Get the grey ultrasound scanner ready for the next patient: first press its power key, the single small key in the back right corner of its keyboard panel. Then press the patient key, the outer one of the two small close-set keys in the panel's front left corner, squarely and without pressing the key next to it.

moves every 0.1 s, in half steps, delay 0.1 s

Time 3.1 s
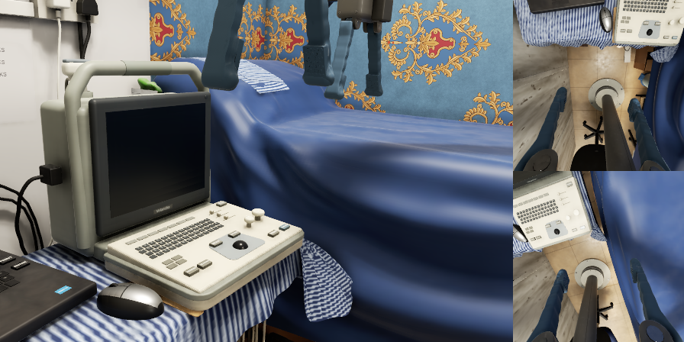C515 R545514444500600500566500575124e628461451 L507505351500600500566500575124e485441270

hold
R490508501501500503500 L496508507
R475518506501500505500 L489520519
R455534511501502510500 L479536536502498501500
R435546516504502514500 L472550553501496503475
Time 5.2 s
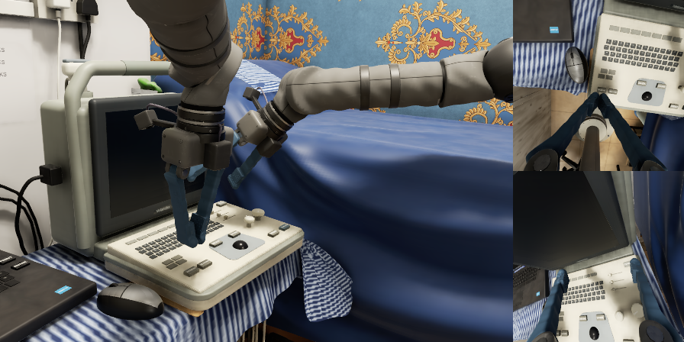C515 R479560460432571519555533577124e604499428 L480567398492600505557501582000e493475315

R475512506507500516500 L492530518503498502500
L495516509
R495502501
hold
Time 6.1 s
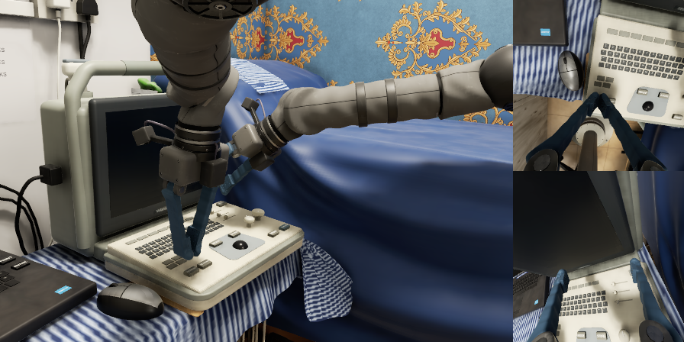C515 R475563461426564522553535578124e602502424 L478572401491599506556500583000e496480319

R492516502501502503500
R492514502501502503500
R495514501501502503500
R498512503
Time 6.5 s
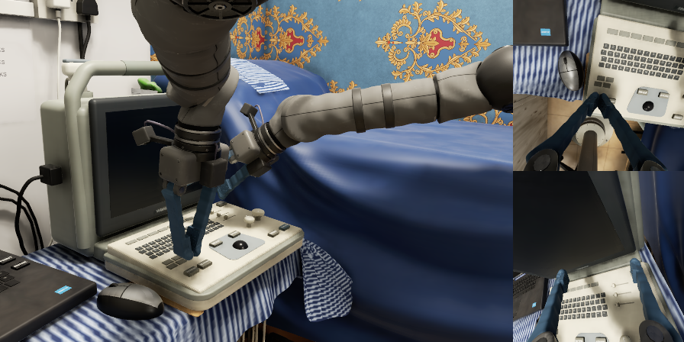C515 R474565461425562523553535577124e600502422 L478572401491599506556500583000e496480319

R497510501
R497508501
R498506499
hold
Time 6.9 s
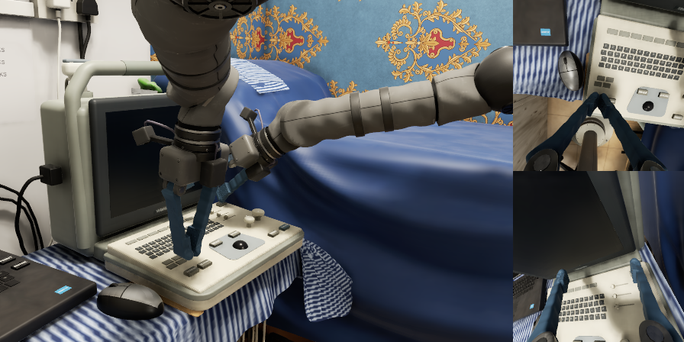C515 R473567461425562523553535577124e598503420 L478572401491599506556500583000e496480319

R500504500
R500506500
R500506500
R500506500
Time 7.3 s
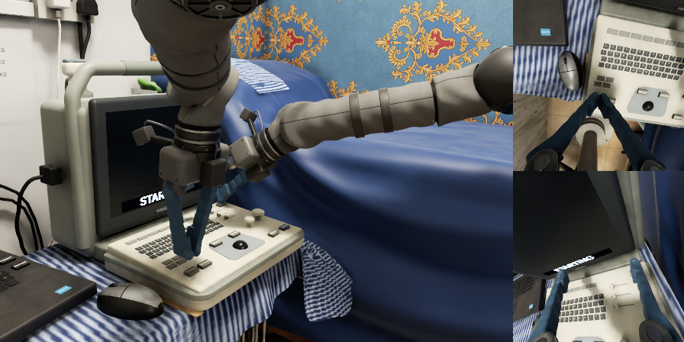C515 R473568461425562524553535577124e598503419 L478572401491599506556500583000e496480319

hold
R502506501
R502508501
hold
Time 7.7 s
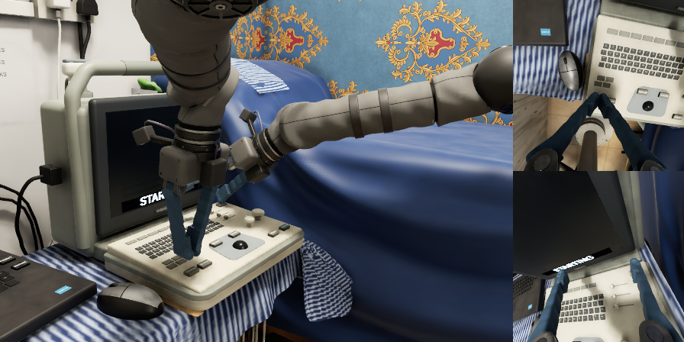C515 R473568461425562524553535577124e597503419 L478572401491599506556500583000e496480319

hold
hold
R502502501
R502496501
R500488500
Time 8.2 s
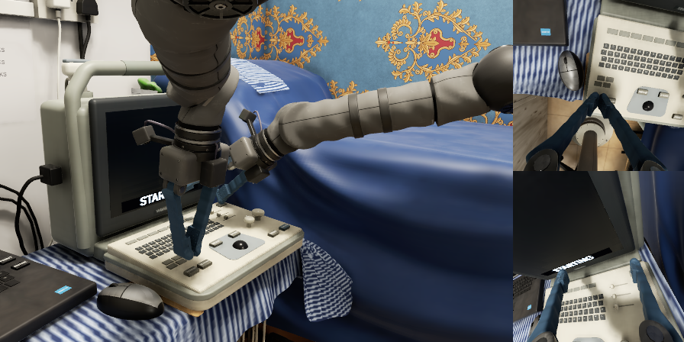C515 R473568461425562524554534577124e597503419 L478572401491599506556500583000e496480319

R499484502
R499480502
R501476498498498499500
R506474494
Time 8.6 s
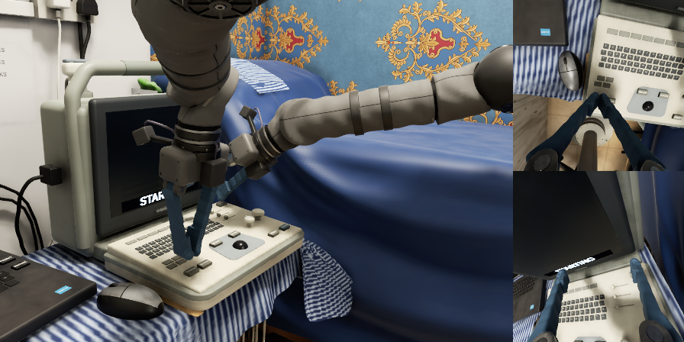C515 R473565462425562524553535577124e599502421 L478572401491599506556500583000e496480319

R512472491498498496500
R525472489496498491500e533490538
R539468488495496485500
R559458486492494479500
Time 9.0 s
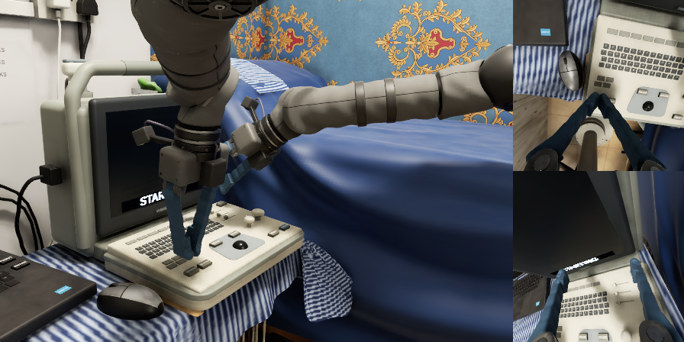C515 R476560460427565522554535577124e604501427 L478572401491599506556500583000e496480319

R576450482489494475500
R593438480488494470500
R602432476489494468500
R607426475489494468500
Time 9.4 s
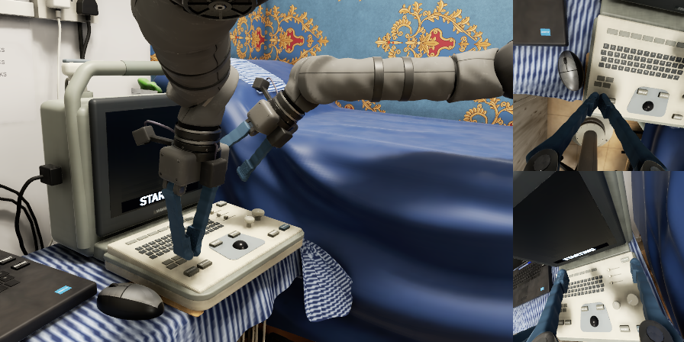C515 R489551457437576516556531577124e615496437 L478572401491599506556500583000e496480319

R611426472488494470500
R610424474489494471500e557440549
R611426472491494472500
R610426474492496474500
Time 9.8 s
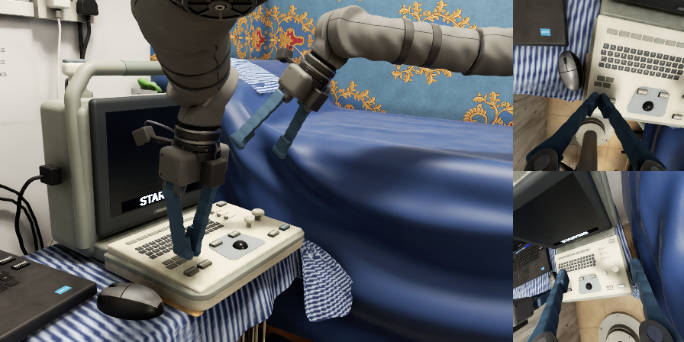C515 R508538453450586510559525577124e625487446 L478572401491599506556500583000e496480319

R610428474492496474500
R603432474493498477500
R593438476493498480500
R577450480494498483500
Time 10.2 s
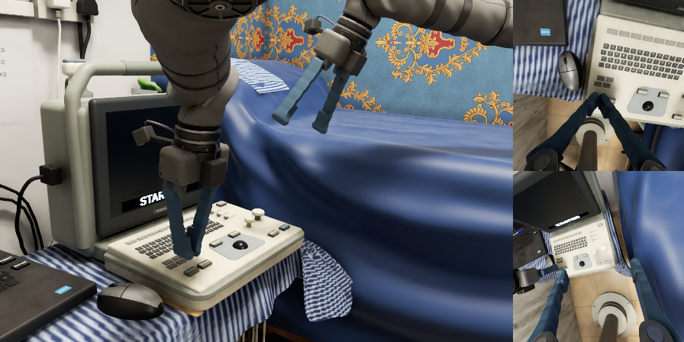C515 R526526449461592507561520577124e635478452 L478572401491599506556500583000e496480319

R556462487
R533478491
R516490496499500495500
hold
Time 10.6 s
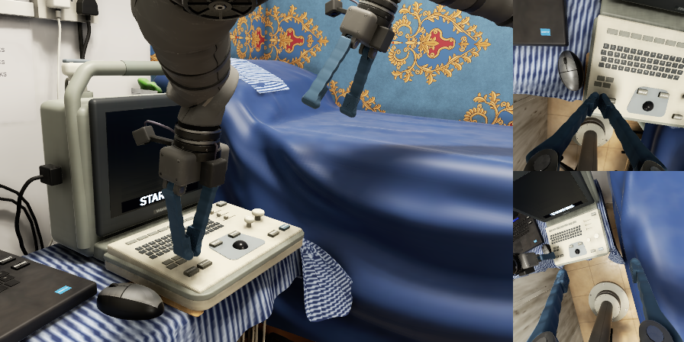C515 R535520447466594505561518577124e639474453 L478572401491599506556500583000e496480319

hold
hold
hold
hold
hold
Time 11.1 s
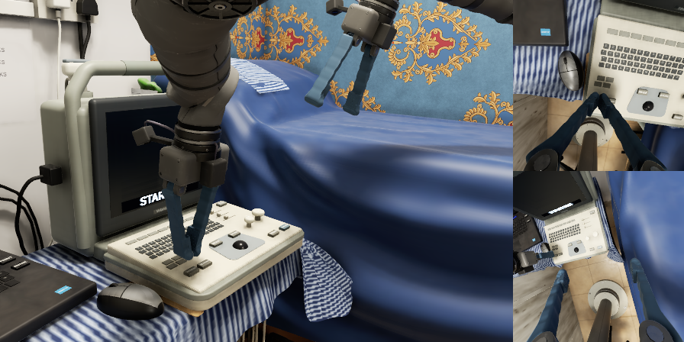C515 R536520446468594505562517577124e639473453 L478572401491599506556500583000e496480319

hold
hold
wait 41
L500504500
L499510502
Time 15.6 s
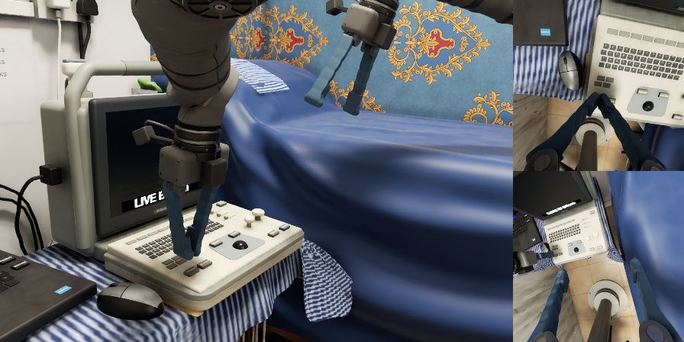C515 R536520446468594505562517577124e639473453 L478572401491599506556500583000e496480319

L499516502
L497518501
L497516501
L497514501
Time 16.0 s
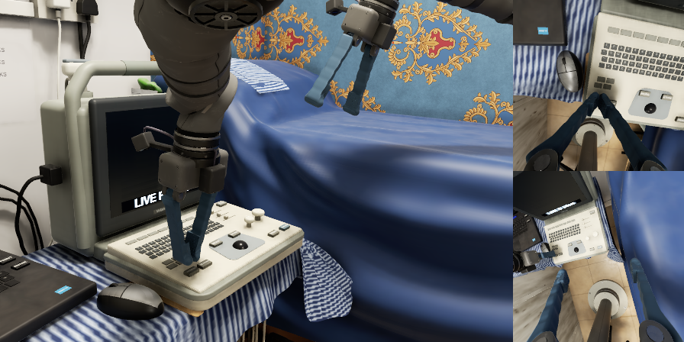C515 R536520446468595505562517577124e639473453 L478575401491599506556500583000e497481320

L499512502
L500510500
L500508500
L500506500
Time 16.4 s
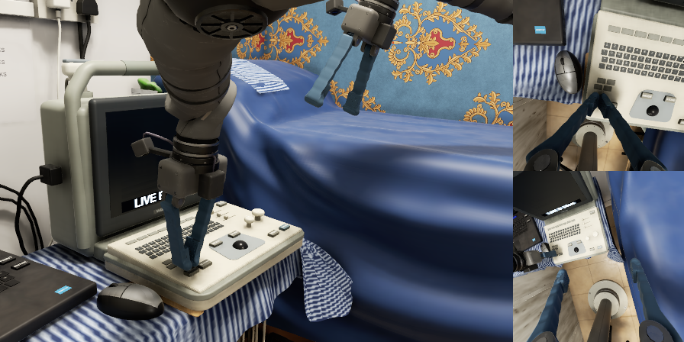C515 R536520446468594505562517577124e639473453 L477577401491599506556500583000e498483320

L500506500
hold
L500504500
L500504500
